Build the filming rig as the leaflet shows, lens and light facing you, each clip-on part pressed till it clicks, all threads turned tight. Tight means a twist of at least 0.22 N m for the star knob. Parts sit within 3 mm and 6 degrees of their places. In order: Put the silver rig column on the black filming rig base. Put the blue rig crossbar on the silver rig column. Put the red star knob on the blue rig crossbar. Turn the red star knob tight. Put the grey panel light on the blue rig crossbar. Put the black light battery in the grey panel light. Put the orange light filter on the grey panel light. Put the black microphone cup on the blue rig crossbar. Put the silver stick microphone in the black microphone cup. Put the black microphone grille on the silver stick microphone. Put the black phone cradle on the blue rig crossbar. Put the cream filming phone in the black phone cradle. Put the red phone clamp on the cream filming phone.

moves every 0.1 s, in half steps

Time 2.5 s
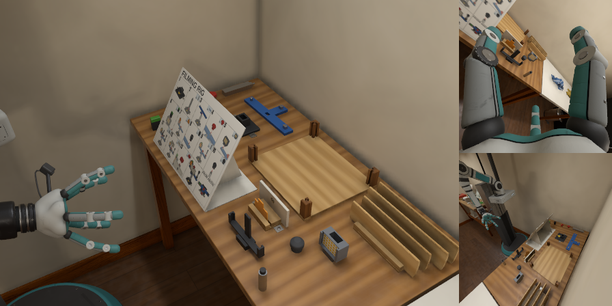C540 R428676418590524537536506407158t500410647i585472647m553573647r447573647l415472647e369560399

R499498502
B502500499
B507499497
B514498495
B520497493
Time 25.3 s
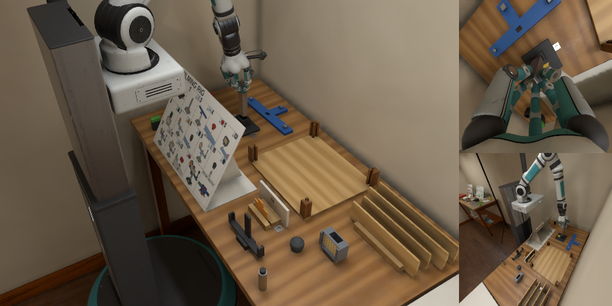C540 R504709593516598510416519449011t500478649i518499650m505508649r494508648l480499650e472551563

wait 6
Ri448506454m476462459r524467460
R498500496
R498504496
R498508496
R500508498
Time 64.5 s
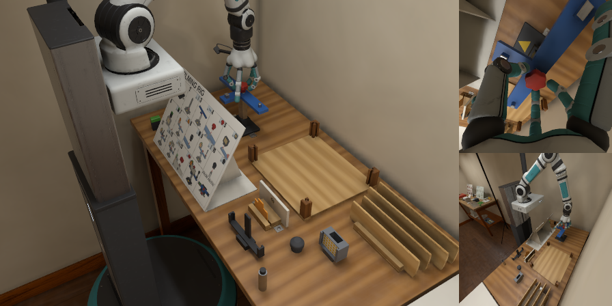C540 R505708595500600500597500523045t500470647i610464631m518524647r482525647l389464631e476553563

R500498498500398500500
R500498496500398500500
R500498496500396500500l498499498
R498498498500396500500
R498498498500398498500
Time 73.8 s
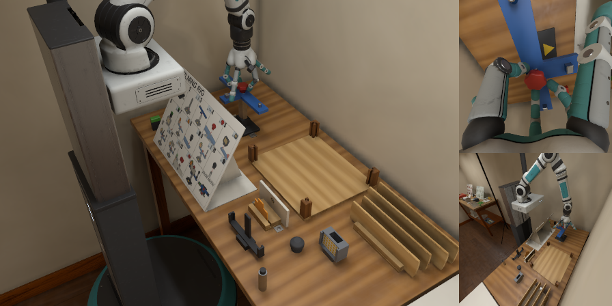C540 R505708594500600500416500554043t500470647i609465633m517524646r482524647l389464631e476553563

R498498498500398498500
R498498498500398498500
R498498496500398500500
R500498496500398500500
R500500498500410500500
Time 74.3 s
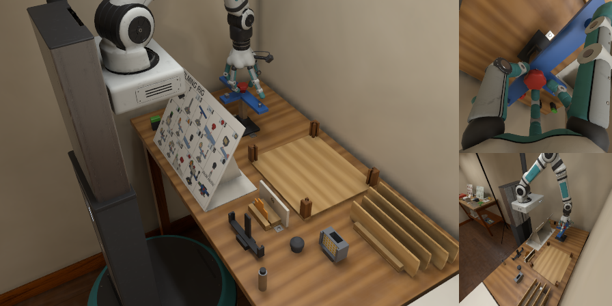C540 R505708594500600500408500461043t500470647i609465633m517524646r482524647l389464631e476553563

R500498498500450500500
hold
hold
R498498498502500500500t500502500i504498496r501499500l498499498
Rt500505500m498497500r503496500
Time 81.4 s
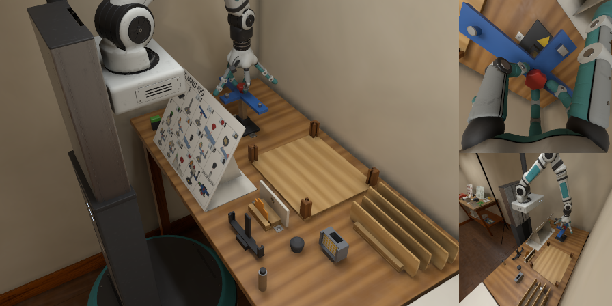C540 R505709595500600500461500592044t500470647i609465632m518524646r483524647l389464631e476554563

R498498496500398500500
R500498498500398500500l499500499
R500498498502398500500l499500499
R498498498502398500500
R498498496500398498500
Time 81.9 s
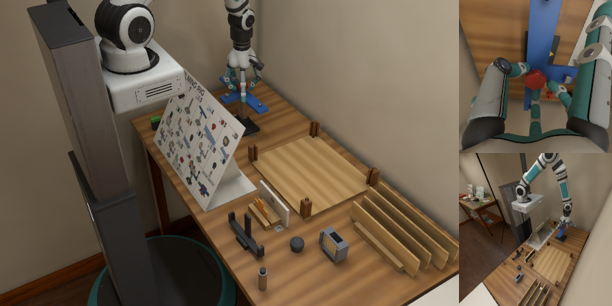C540 R505709595499600500402499520044t500470647i609465632m518524646r483524647l389464631e476554563

R500498498500398498500
R500498498500398500500
R500498498500426500500
R500500496500468500500
hold
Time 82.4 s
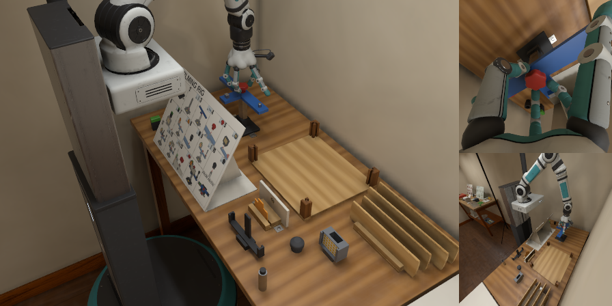C540 R505709595500600500414500450044t500470647i609465632m518524646r483524647l389464631e476554563

hold
R498496498502500500500t500501500
Rt500504500m498497500r502497500
R500498498500500500500t500505500r503496500
R500498498t500505500m498496500r503496500
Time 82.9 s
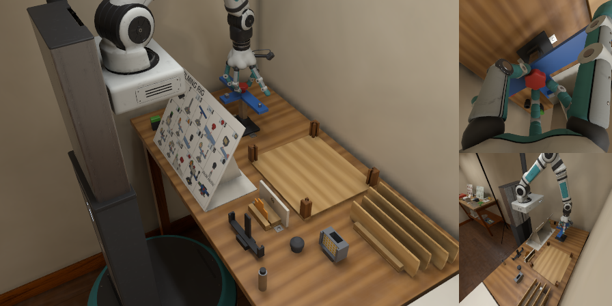C540 R505709595500600500414500449039t500474647i609465632m516523646r484522647l389464631e476553563

Rt500504500m497496500r503496500
Rt500501500
Rt500504498i503499497m499499499r502497498
Rt500510495i501500499m496495497r505493496l501500501
Rt500515492i498501502m494491495r507490494l504501504
R500500496t500516492i495501504m493490495r508489494l507502506
Ri494501504m493490494l507502506
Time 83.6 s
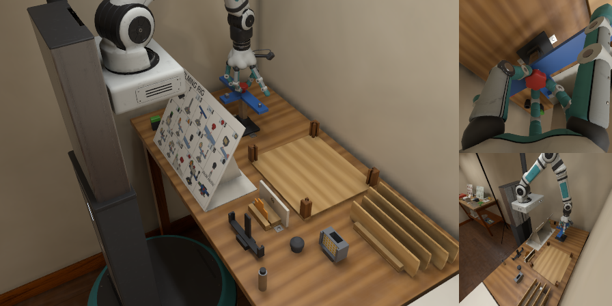C540 R505709595500600500414500450032t500477646i607466635m514520646r486519646l392465634e476554563

R498500496500526500500i495501504r508489494l507502505
R498500496500568500500i494502504l505502504
R498500496500594500500i494502504m493491495
R498500496500602500500i497501502l504501503
R498500496500604500500i496501502l502500501
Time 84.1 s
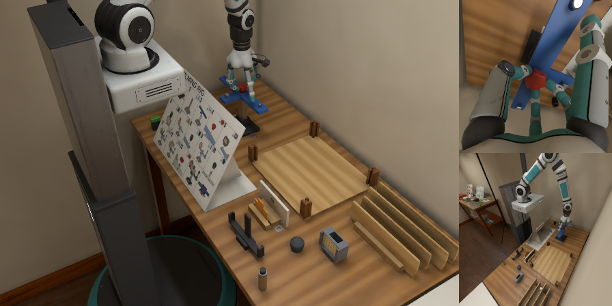C540 R505709595500600500400500510032t500477646i598468641m515519646r486520646l400467640e476554563

R498500496500602500500
R498500496500602500500
R498500496500602500500i496502502
R498500498500602500500
R498500498500602500500i496502502
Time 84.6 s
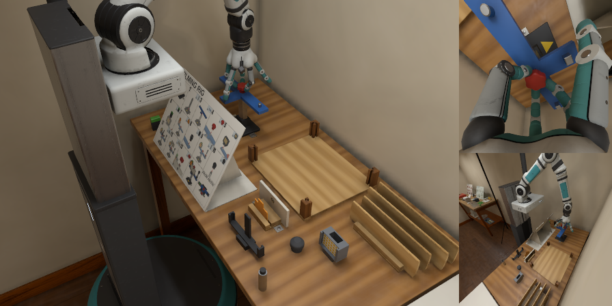C540 R505709595500600500452500588032t500477646i593470643m515519646r486520646l404468643e476554563

R498500496500602500500
R498500498502602502500i497501501
R498500498502602502500
R500500498500604500500
R498500498500604500500
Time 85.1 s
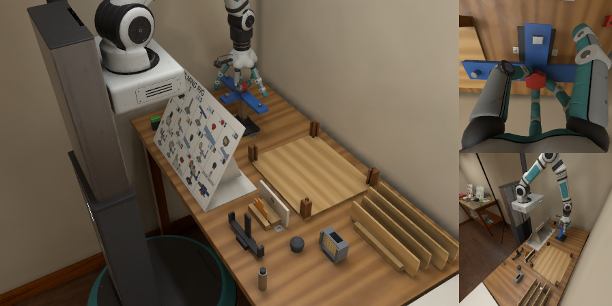C540 R505709594500600500546500589032t500477646i589471645m515519646r486520646l404468643e476554563

R498500498500602500500
R500500498500602500500
R500500498500602500500r507488494
R500500498502602500500
R500500498502602500500
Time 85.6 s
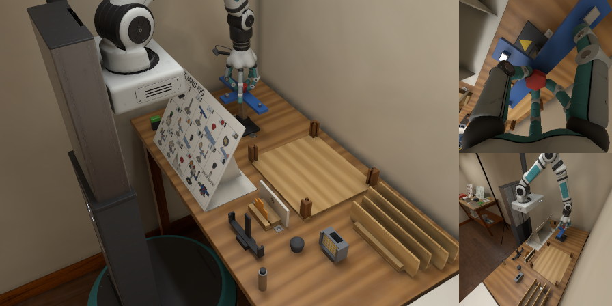C540 R505709594500600500599500512032t500477646i589471645m515520646r486520646l404468643e476554563

R500498498500602500500
R500498498500602500500
R500500498502602500500
R500500498502604500500
R500498498500604500500
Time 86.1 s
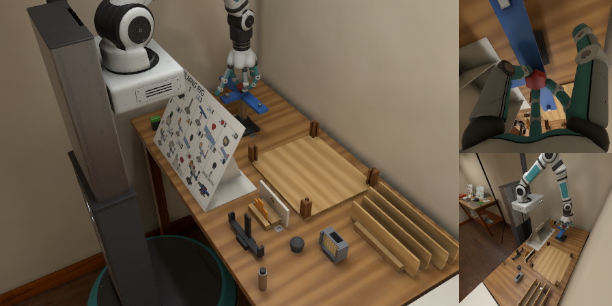C540 R505709595500600500566500425032t500477646i589471645m515519646r486520646l404468643e476554563

R500498498500602500500
R500500498500602500500
R500498496500602500500
R500498496500602500500m492491494r506487493
R500500496500590500500
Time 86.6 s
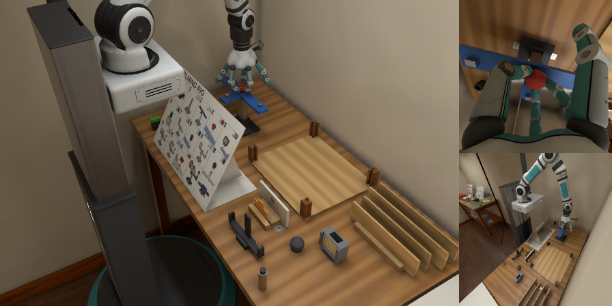C540 R505709595500600500475500403032t500477646i589471645m515519646r486519646l404468643e476554563

R500498496500550500500
hold
R498498498500502500500
hold
hold
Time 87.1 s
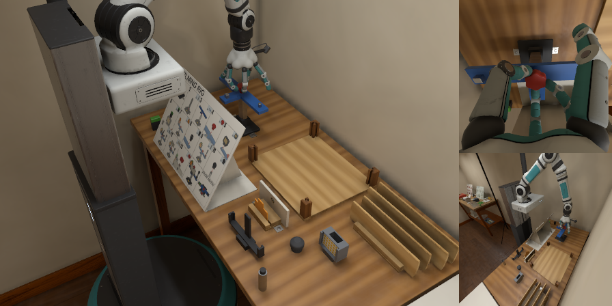C540 R505709595500600500454500411032t500477646i589471645m514520646r486519646l404468643e476554563

Rt500510496m495494497r505492496l497500498
R500498496500492500500t500502499m499499499r501498499l499500500
R500498496500456500500t500499500m500501500r499500500
R498498496500418500500m501500500r500501500
R498498498500402500500m501500500
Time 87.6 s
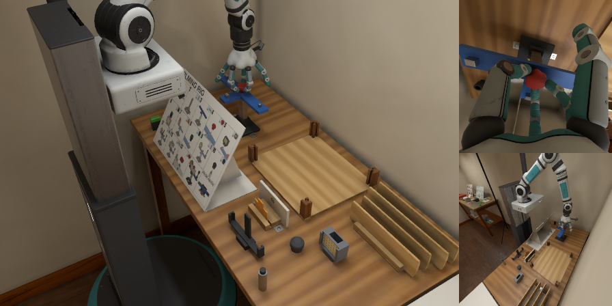C540 R505709594500600500494500400035t500474647i589471645m515521646r484520647l404469643e476554563

R500498498502398500500t500500499m501501500r500501500l501500501
R500498498502398500500t500496500i503499499m503503500r498504500l498499499
R500498496500398500500t500495500m503503500
R500498498500398498500i506498497m502502500l496499497
R500498498500398500500t500499500i513496492l490497493
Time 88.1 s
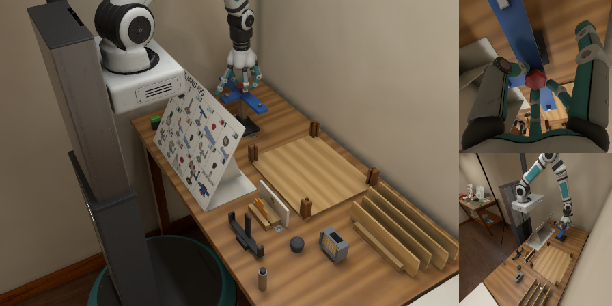C540 R505709595500600500579500439044t500470647i594470643m518524646r483524647l403468642e476554563

R498498498500398500500i513496492l492498494
R500500498500398500500i513496491l488496490
R500498496500398500500i510496492l491497493
R500498496500398500500i507497494m500500501l493498494
R498498498500398500500i505498496
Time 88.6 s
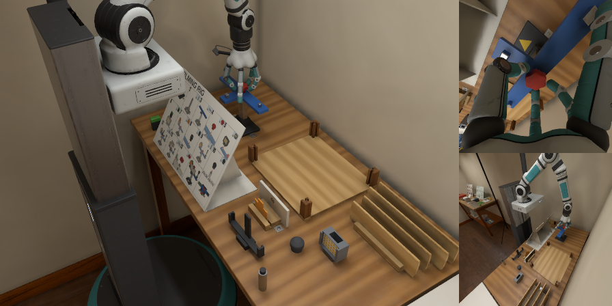C540 R505709594500600500595500531044t500470647i611464631m518524647r482524647l392465634e476554563

R498498498500396500500l495499495
R500498498500396500500
R500498496500398500500
R500498496500398500500i501500499
R500498498500398500500
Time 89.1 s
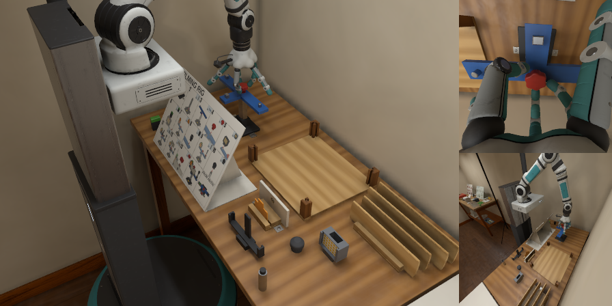C540 R505709594500600500527500596044t500470647i611464631m518524647r482524647l388464629e476554563

R500498498500398500500
R498498498500398500500i502499498
R498498498500398500500
R498498498500398500500
R500498496500398500500i501500499
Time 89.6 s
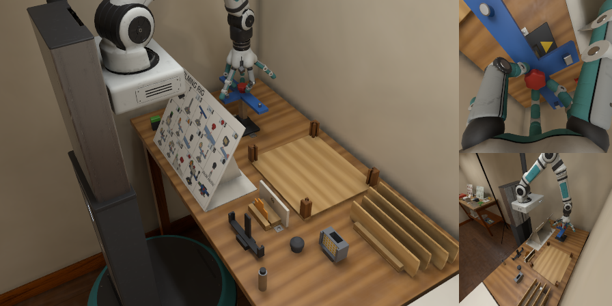C540 R505709595500600500436500577044t500470647i613463629m518524647r482524647l388464629e476554563

R500498496500398500500
R500498498500400500500
R498500498502432500500
hold
R500498496500496500500
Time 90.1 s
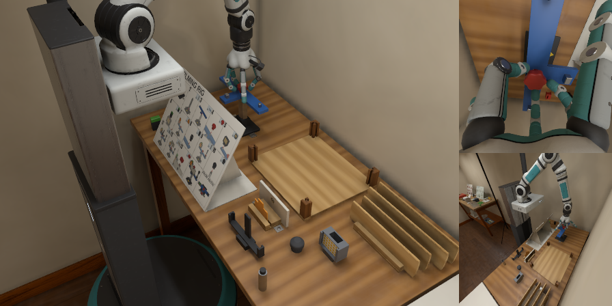C540 R505709595500600500404500527044t500470647i611464631m518524647r482524647l388464629e476554563

Ri502499498
hold
Rt500501500m499499500r501499500
Rt500505500m497496500r503496500
Rt500505500m496495500
Rt500505500m496495500r503496500
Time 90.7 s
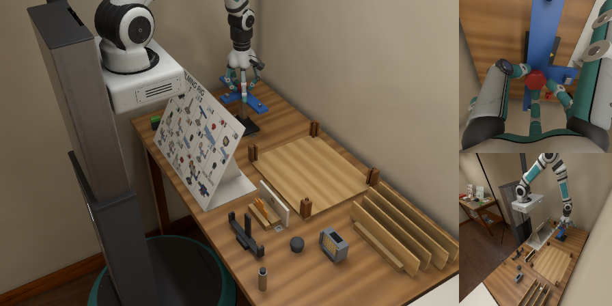C540 R505709595500600500404500527037t500474647i613463629m516521647r484521647l388464629e476554563

R498500498500502500500t500505500m496495500r503495500
R498500498500534500500t500504498m497497498r502497498
R500500498500576500500t500513493i497501502m492490493r507490494l502500502
R500502496500598500500t500522487i494502505m488484488r511484489l504501504
R500500496500602500500t500524485i492503507m486482487r513482488l506502505
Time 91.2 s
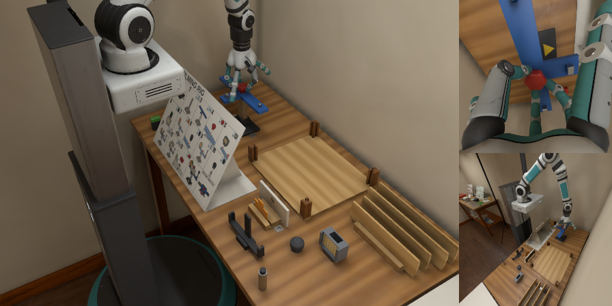C540 R505709595500600500427500568032t500476646i608465633m514519647r486520646l389464630e476554563

R498498498500602500500i494502505l506502505
R500498498500602500500i497501503r512482488l506502505
R500498496500602500500t500523486i498501501l506502505
R498498496500602500500i498501501l506502504
R498498498500602500500i497501502l506502504
